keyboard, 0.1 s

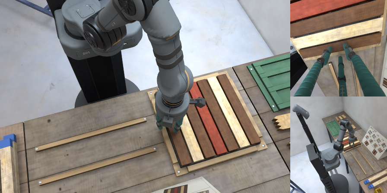R 79 868 355, 2 100 0, 72 -1 -69, 46. Camera 918, -1 88 47, 100 1 0

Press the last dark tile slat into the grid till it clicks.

> r11 z40
